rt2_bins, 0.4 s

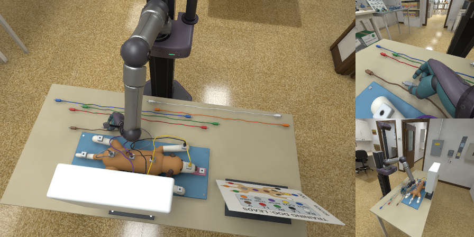R 488 -187 23, 11 -61 -79, -98 -18 0, 12, tips 15 28 124, 15 67 126, 7 44 75, -10 41 66, -21 39 60. Base. Camera 920 159 1079, -44 0 -90, -12 99 5

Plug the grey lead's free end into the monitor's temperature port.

0 124 125 123 128 128 128 223 128 128 128 128 128 128 128 128 128 128 128 128 128 128 128 128 128 128
